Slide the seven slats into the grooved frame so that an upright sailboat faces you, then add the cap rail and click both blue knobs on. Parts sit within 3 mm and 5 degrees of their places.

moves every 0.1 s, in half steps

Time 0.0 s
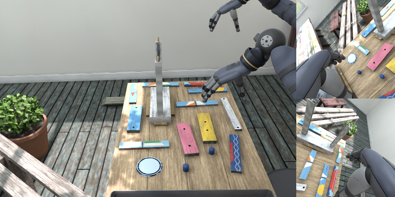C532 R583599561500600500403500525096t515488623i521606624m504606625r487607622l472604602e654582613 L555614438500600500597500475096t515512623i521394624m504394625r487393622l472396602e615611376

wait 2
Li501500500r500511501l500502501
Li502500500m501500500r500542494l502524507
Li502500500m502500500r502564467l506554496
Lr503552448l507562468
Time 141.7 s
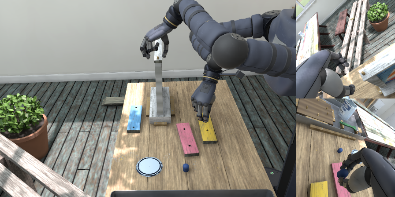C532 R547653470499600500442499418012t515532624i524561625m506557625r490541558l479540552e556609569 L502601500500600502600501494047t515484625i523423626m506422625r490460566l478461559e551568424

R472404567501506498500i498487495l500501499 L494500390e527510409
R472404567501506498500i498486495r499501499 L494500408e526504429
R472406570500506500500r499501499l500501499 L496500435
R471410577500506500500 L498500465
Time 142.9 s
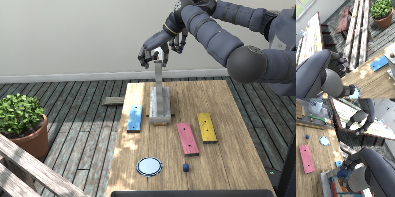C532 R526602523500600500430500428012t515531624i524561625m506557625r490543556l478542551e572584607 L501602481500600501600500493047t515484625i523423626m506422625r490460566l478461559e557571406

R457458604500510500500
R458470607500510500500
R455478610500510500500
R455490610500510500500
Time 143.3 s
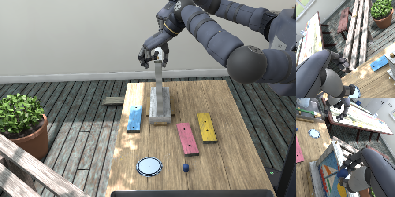C532 R517596546500600499425500433012t515531624i524561625m506557625r490543556l478542551e580584615 L501601481500600501600500493047t515484625i523423626m506422625r490460566l478461559e557571406

R455498610502510501500
R456504609502510501500e525506523
R459508606500508500500e525500520
R470516576500506500500t501517494i498490496e519506515 L500500500
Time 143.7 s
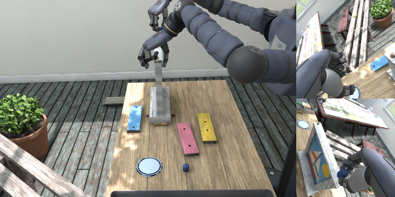C532 R508597568500600499421500438012t515531624i524561625m506557625r490543556l478542551e585586620 L501602481500600501600500493047t515484625i523423626m506422625r490460566l478461559e557571406

R484524539t501520493i498488496m500490495
R494520511t501522492i498487495
hold
R501500498
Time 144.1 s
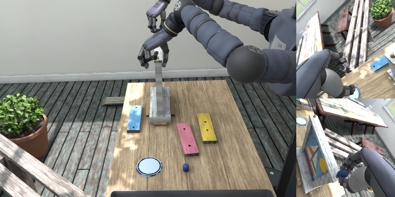C532 R506600571500600500421500439012t515532624i524561625m506557625r490543556l478542551e587588621 L501602481500600501600500493047t515484625i523423626m506422625r490460566l478461559e557571406

hold
hold
R500504500
R497510500
R496514502
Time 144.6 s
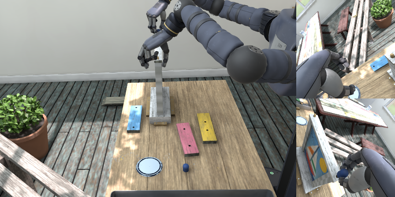C532 R506601571500600500421499439012t515532624i524561625m506557625r490543556l478542551e587588621 L501601481500600501600500493047t515484625i523423626m506422625r490460566l478461559e557571406

R496514502
R497516500
R500516500
R500512500t502520493i498488496
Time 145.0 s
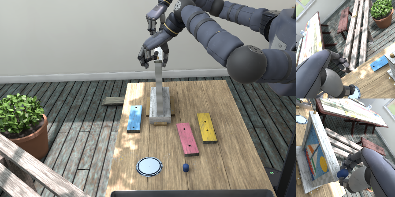C532 R506604571500600500421500439012t515532624i524561625m506557625r490543556l478542551e587590621 L501601481500600501600500493047t515484625i523423626m506422625r490460566l478461559e557571406

Rt502518494i498490496m500491495
R500502500t502516495i498491497m500492496
hold
hold
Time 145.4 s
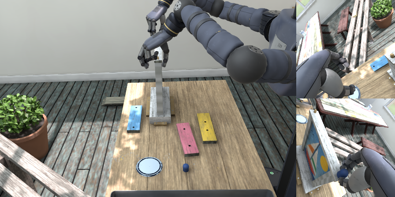C532 R506605572500600500421500439012t515531624i524561625m507557625r490543556l478542551e587590622 L501601481500600501600500493047t515484625i523423626m506422625r490460566l478461559e557571406

hold
R500500500t501511497i498494498m499495498 L507516488500502500500t500499500i500501500
Rt500503499i500498499m500499499 L514538473500504500500t500492499i500504499m500503499r500500499
R500502497t500499500i500501500m500501500 L521562455500508500500t500497500i500502500m500503500r499500500
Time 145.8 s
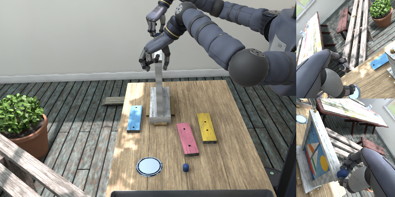C532 R506605572500600500421499439013t515531624i524561625m506557625r490543556l478542551e587590622 L502605479500600500600500492044t515482624i523424625m506422625r490460566l478461559e558573403

Rt500498500i500502500m501502500 L527578444500510500500t501492499i500504500m500504500r500500499l501500499
R500502500t500497500i500503500m500504500 L533592437500512500500t500502500i500500501m500501500r500500501l501500500
Rt500495500i500505500m500507500r500499501l500500501 L534594435500512500500
R500494500t500495500m500509500r500498504l500498504 L533592434500512500500i500499500e556546430
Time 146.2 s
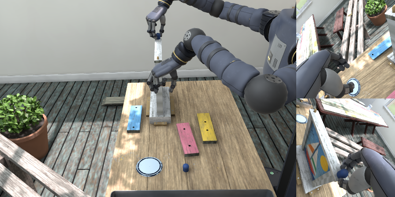C532 R506606572500600500421500439021t515527624i525565625m507561625r490543556l478542551e587590622 L508623466499600500599501484039t515480624i524426626m506425625r490460566l479461559e566584388

R503484500t500498500i499503500m500507500r500497505l500499503 L531592435500512500500m500500501e559538439
R506472502i499502500r500499506l501498505 L533592437500512500500
R511468506l501500503 L534592435500512500500
R520472511r500500502l500500503 L534592435500512500500
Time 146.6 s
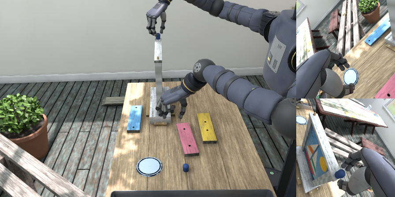C532 R507601572500600500421499439028t515525624i524568625m507568625r490540562l478540556e587589621 L515643452499600501597501475041t515481624i524426626m506425626r490460566l479461559e579593375

R527488514501500498500r500500502l500500502 L534594435498512499500
R521502512r500500502 L533592437498512499500
R508510506r500500502 L532592438500512500500
R502516501r500500502l501500501 L527592444500510500500e548510479
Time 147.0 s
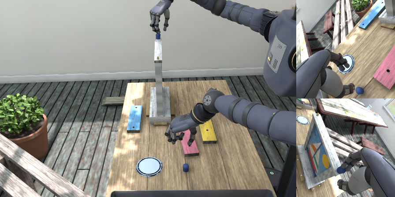C532 R511600574500600500421500439028t515525624i524568625m507568625r490540564l478540558e590589623 L522663439500600500594500466041t515481624i524426626m506425626r490460566l479461559e593599367

R500524500 L522588453500508500500
R499530502 L513568472500506500500
R500534503m500502502l500499501 L505546491
R499536504i500501501 L499522502
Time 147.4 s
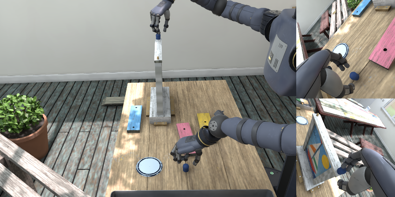C532 R511600574497600499421497439027t515525624i524568625m506567623r490540566l479539559e591589624 L526677432499600500593501462041t515481624i524426626m506425626r490460566l479461559e597601366

Rm500503503
Rm501503504
Rm501504504
Ri500502501
Rm501505504
Rm501506505 L495500503
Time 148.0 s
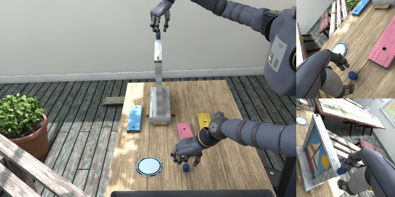C532 R511600574497600499421496439027t515525624i524567625m506567623r490540566l479539560e591590624 L526678432499600500593501462041t515481624i524426626m506425626r490460566l479461559e597601366

Ri500502501 L492500507
Ri500502501m501506505
L495502503
Ri500503501m501507505
hold
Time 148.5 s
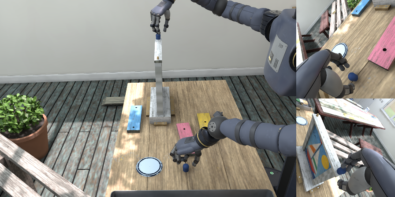C532 R511600574496600499421496439028t515525624i524569626m506567624r490540566l479539560e591590624 L525678433499600500593501462041t515481624i524426626m506425626r490460566l479461559e596601366

Rm502508506 L496504502t500496501i500505500m500505500
Ri500500499 L495516503m500506500
Ri500498499m501509506 L493530505t500495500i500505500m500506500
L495534503t500494500i500505500m500506500
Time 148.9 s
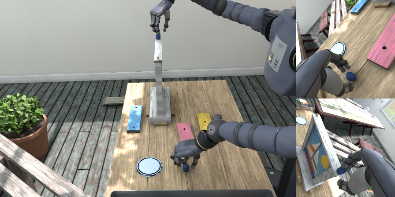C532 R511600574496600499421496439028t515525624i524569626m507567624r490540566l479539560e591590624 L525682433500600500593500462031t515477625i523431626m506431626r490460566l479461559e595602367

Rm501510506 L495528503t500494500i500505500m500506500
L496518502498500499500t500495500i500506500m500506500
Rm501511506 Lt500495500i500506500m500506500
Lt500495500i500506500m500506500
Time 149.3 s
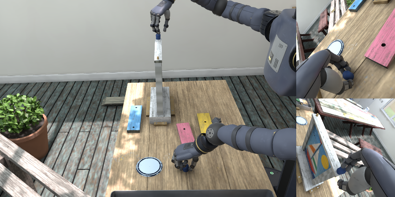C532 R511600574496600499421496439027t515525624i524568625m507567624r490540566l479539560e591590624 L525685433500600500593500462018t515471625i524438626m506439626r490460566l479461559e594604368

Rm501512506 Lt500495500i500506500m500506500
Lt500498499i500502499m500502499
Rm500512506 Lt501488496i499505498m500505497r500500498l500500499
Lt502477492i498509496m500509495r500500497l500500497
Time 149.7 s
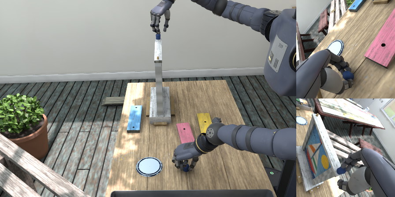C532 R511600574496600499421496439028t515525624i524568625m506567624r490540566l479539560e591590624 L525685433500600500593500462014t515469624i524439625m506441625r490460566l479461559e594604368

Rm500512506 Lt503471489i498513495m500512494
Li498514495r500500497
Rm501513506 Lm499513494r500500497l501499498
Ll501499498
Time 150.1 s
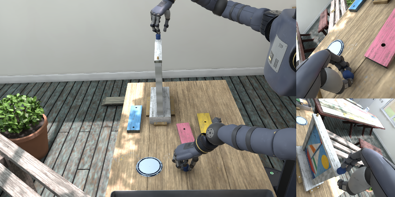C532 R511600574496600499421496439028t515525624i524568625m506567625r490540566l479539560e591590624 L525685433500600500593500462012t515468624i525440625m507441625r490460562l479460556e594604368

L496502502r500500497l501499498
Ll500500498
Lt503474490r500500497l500500498
Rm501513506 L496502502
Lr500499498l500499498
R497528503t500492500i500509500m501524505 L496494502
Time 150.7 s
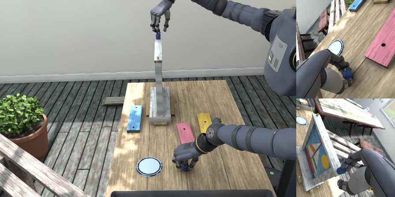C532 R511600574496600499421496439028t515525624i524568625m506568625r490540566l479539560e591590624 L525685433500600500593500462012t515468624i525440625m506441625r490460558l479460552e594604368

R497512503t500491500m501526504 L496478502
R505498497i500508500m501527504 L492456504i497514495r499499499l500499499
R518486487m500525503 L488432508
R540498476m500504499 L477416520
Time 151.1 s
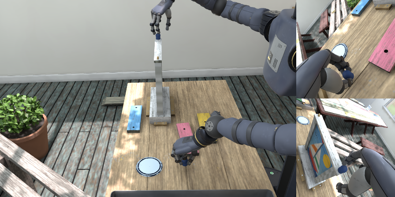C532 R513599573500600500421500439054t515516624i524577626m507594629r490540566l479539560e591589624 L523677434500600499593500462012t515468624i525440625m506441625r490459557l478458551e595601367

R568532467m499487497e541508525 L461408536502502501500r500499499
R586564464m499484497e559518535 L450406550500504503500e450476521
R587578465m500489498 L443406555500506503500e441470529
R584578462m500495499 L442408556500506503500
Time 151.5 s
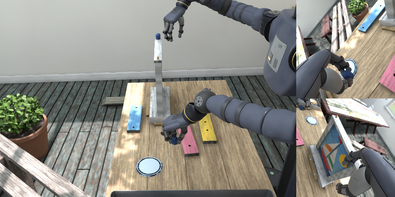C532 R527607567500600501421500439048t515516624i524578626m506581626r490540566l479539560e602592630 L515659441499600500592501461012t515468624i525440625m506441625r490458556l478458551e586596371

R583576461 L445408556500506503500
R574564465 L451408558500506503500
R558550472 L456410565499506502500
R535532485 L460412573499506502500
